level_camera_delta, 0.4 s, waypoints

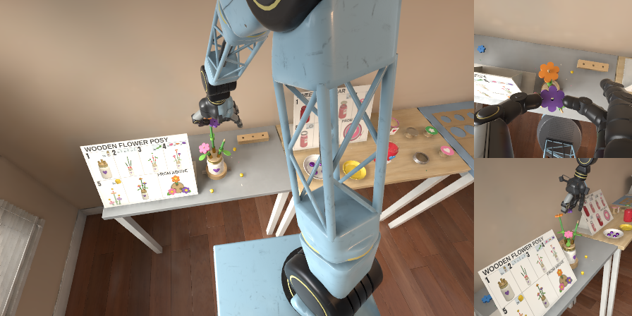R -86 645 628, -13 94 32, 96 4 27, 35, tips 0 -31 158, 30 96 176, 0 27 161, -30 95 176. Base. Camera 980, 0 82 58, 100 0 0

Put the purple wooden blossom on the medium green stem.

R529520475503507510485t500503499i500508496m500495498r500508496 B500500500
